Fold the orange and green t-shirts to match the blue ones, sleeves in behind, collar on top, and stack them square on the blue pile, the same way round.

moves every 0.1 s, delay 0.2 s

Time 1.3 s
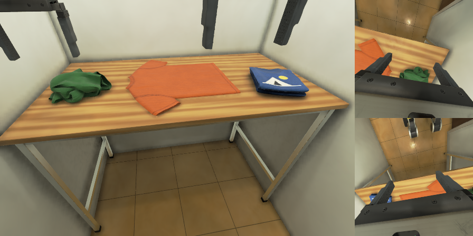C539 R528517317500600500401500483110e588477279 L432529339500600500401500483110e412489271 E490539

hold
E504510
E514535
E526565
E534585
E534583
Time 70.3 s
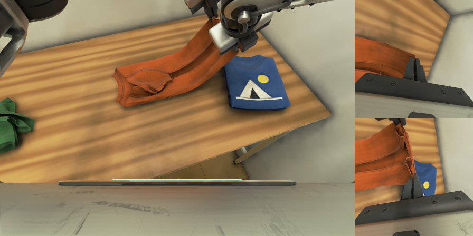C563 R540574341529583548583453530002e592509301 L528575375538588529583453530004e452522311 E500563

R480493494498501502500 L481493494498501500500
R478494494498500502500e484494506 L479493493
R477495493499500502500 L477494493499501501500
R475495492499501502500 L474496492499501501500
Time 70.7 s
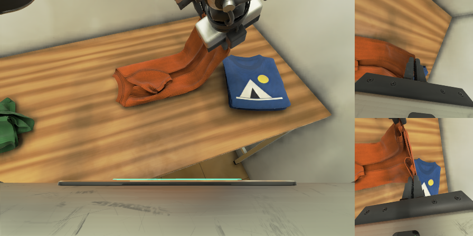C563 R532572339528585545584456531002e586508304 L520572372539588527583454530004e443520311 E500563

R473496491498501502500 L473497491498501501500
R472496492 L472497492
R471498491498500501500 L471497491498501500500
R470499491498500502500 L470498490
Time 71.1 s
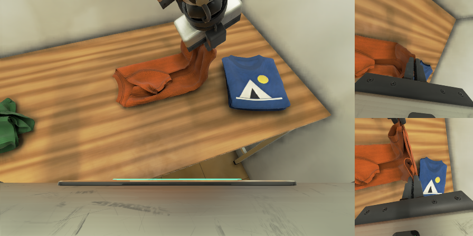C563 R520570335526586543586459531002e577507307 L508570368538589525584456530004e431519310 E500563

R469500490498501502500 L469499491498500500500
R469501490499501502500 L469502490498500501500
R469504490499500502500 L469505490498501501500e474499489
R468507490499500502500 L469508490e474500488
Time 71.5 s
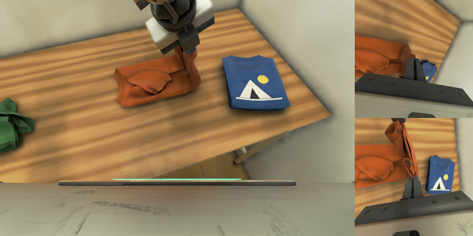C563 R507570331524588540587462531002e565508309 L495570364538590523585457531004e419518306 E500563

R468511490498500502500 L469510490499501500500
R470513490498500502500 L469513490498501500500
R472513491499501502500 L471514491498501501500
R473514492499501502500 L473515492
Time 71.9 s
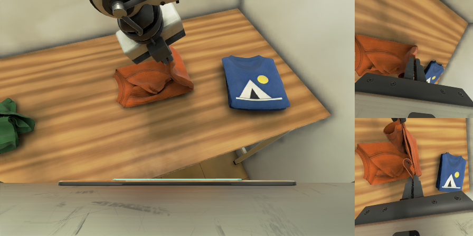C563 R493574327522590538588465532002e553512310 L482575360538590520585458530004e408520300 E500563

R474517492498500502500 L474517492499500501500
R475520492498500502500 L476520493498501500500
R478521493499500502500 L478521494498501500500
R480522494499500502500 L479522494
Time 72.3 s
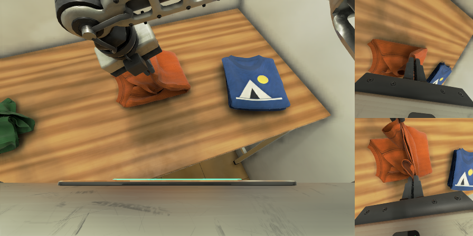C563 R482581324520591536589468532002e542517309 L470582356537591518586459530004e400523295 E500563

R482522495498501502500 L482521494499501501500
R484521495 L484521495498501501500
R486521496499500502500 L486521497
R487520497499500503500 L487521497499500501500
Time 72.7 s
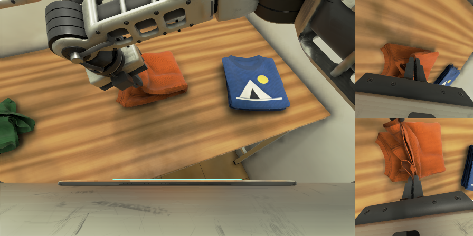C563 R474591321518592534590471531002e534523307 L462591354536592515587461530004e396527292 E500563

R489519497498501502500 L489520497499501501500
R491519497498501502500 L491518498
R492517498 L492517499499500500500
R494515499499500501500 L494514499499500500500
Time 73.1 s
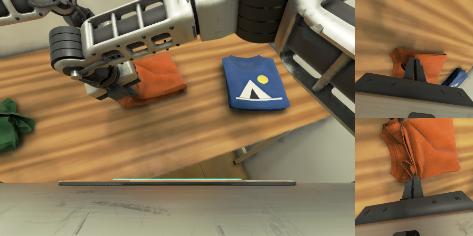C563 R469599320516594531592474531002e530529306 L457600353536593513588462530004e395531290 E500563

R497509499 L497509499
hold
R500500500500500501500
hold
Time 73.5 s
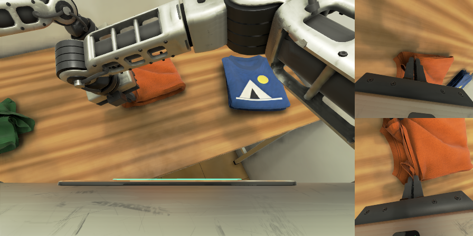C563 R467604319515594531592475531002e529532305 L456604352536593513588462530004e395533290 E500563

R500499500
hold
hold
hold
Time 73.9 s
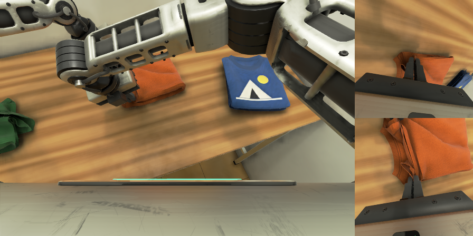C563 R467603319514594531592476531002e529531305 L456604352536593513588462530004e395533290 E500563

R498499500500500500512 L498498499500500500511
R497499499500500500527 L496497499500500500526
R496498498 L496497499
R496498498 L497497499
R496498499 L497497498
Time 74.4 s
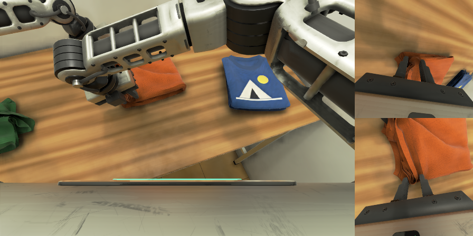C563 R466603319514594530592476531029e528531305 L454603352536593513588462530030e394532289 E500563

R497497499 L497497498499500501500
R496494499498500502500 L496494499497501504500
R495491499496500505500 L495491499495501506500
R495490499495501507500 L495490498493501509500e510487511
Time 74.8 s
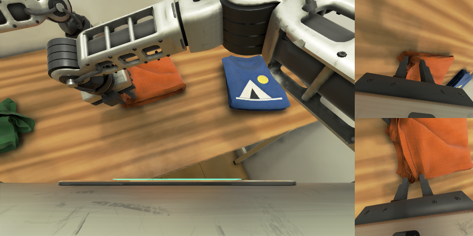C563 R465601318513595530592477532029e527531305 L453601352533594511589465530030e394531289 E500563

R495491498494501508500 L496491498492501511500
R496490498493500509500 L496490499492501512500
R497489499493500509500 L497490499492501511500
R499493500 L498492499495501507500
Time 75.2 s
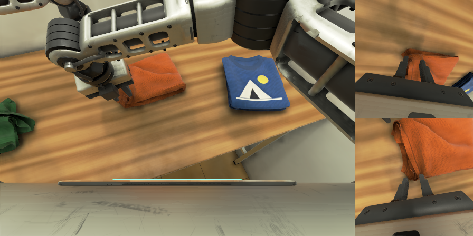C563 R463597318502598521594491532029e533530307 L451597351519598500593482532030e399526294 E500563

L500497500498500503500
R499500499500500500500 L500500500
R500500500
R501500500500500500505 L500501500500500500507
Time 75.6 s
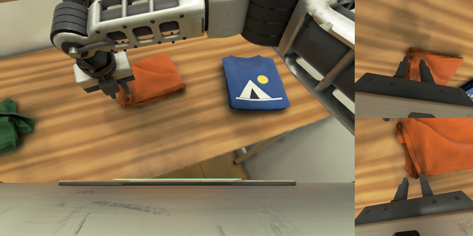C563 R462595318498598518595496532029e535530308 L451595351512599495594490532030e402525297 E500563

R501501500499500499500 L499503500499500499500
R502501500498500497506 L499506500499500499514
R503503501498500496500 L500508500498500498500
R503504501498500496508 L500510500498501498506
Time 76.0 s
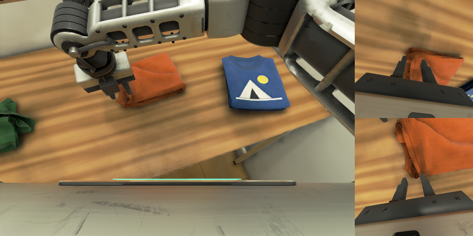C563 R463595318500599516595495532040e534530307 L450596351513599494594490532046e402525297 E500563

R503506500497501495500 L499511500498501498500
R503507500497501495504 L499511500498500499500
R502509500497500496500 L500512499
R501511501498500497500 L501512500
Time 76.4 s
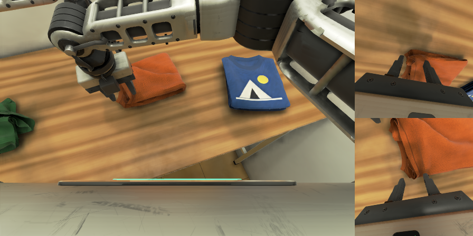C563 R464598318506599512594490532052e532531306 L450601351516598491594488532052e403528297 E500563

R500513501 L500512500
R499515500 L500512500
R500516499 L500511500
R500516499 L500510500
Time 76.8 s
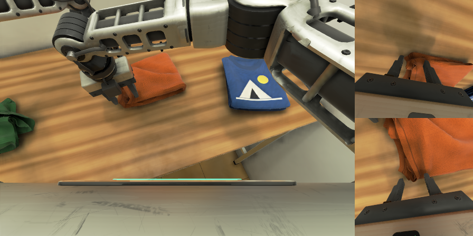C563 R464603318509599510594488532052e530535305 L450606350516598490594488532052e404531298 E500563

R499515500 L499509500
R499513500 L500507500
R499508500 L500504500
hold
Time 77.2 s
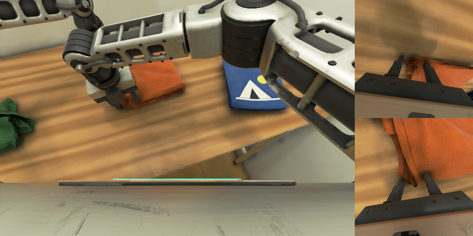C563 R464609318509599511594488532052e529538304 L450609351516598491594488532052e405532298 E500563

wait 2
R501504501500500499492 L502503500500500499492
R503504501500500498490 L503503501500500498490
R504504502501500498495 L505503501501500497500
R505504502501500498490 L504503501501500498490
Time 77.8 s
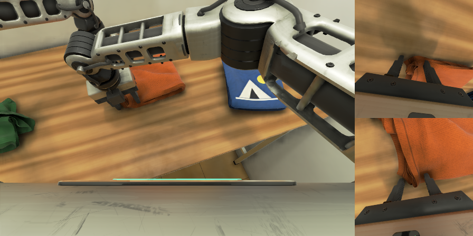C563 R464609318510599511594487532043e528538304 L451609351516598491594487532042e405533298 E500563

R505504502501500497500 L505503502501500498490
R504504502500500497497 L504502501500500498497
R505504502500500497500 L504503501500501498500
R506504503500500498492 L504503501500501498490
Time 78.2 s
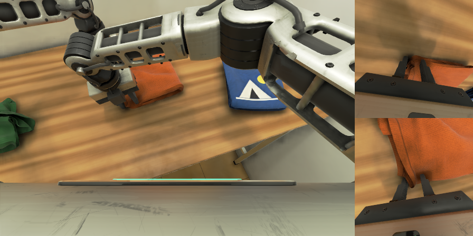C563 R465609319512598512593484532031e528537304 L452609351519598492593485532033e404533298 E500563

R507504503501500497500 L505503502501500497490
R505504502501500498496 L505503502501500497490
R504504502500500498500 L506503502501500497500
R504503502500501498493 L504503501500500498490
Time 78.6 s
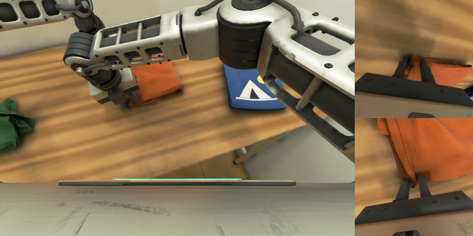C563 R467609319516598513593481532021e527537304 L452609352521597493593482532031e404534298 E500563

R505503502500501497500 L504502501501500498490
R505504501500500498492 L504502501501500498491
R504504501500500499492 L502502501
L502503501500500499497
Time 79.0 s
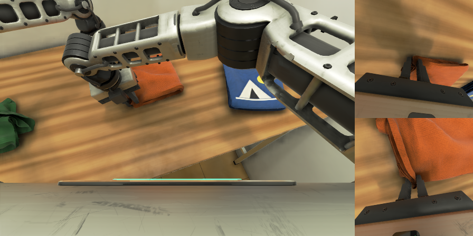C563 R468609320519597514592478531009e527537304 L455609352525597494592478532012e404534298 E500563

R503505500
hold
R502505500499500500495 L500503500500500500495
L500503500500500501495
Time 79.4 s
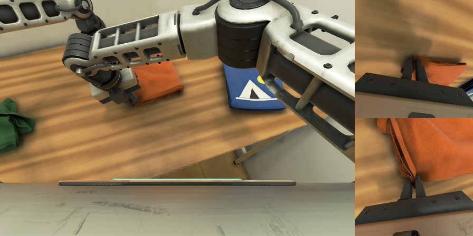C563 R468609320519597515592478531009e527537304 L455609352526596494592477532010e404534298 E500563

R502505500
hold
hold
hold
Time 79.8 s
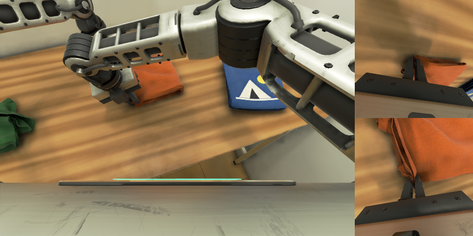C563 R468609320518597514592478531007e527537304 L455609352525597495592478532006e404534298 E500563

R502498500 L500497500
R503491500499500501500 L500490501499500501500
R503485501498500501500 L501484502499500502500
R503481501498500502500 L503480501499500502500
R503478501499500502500 L504478501499500502500
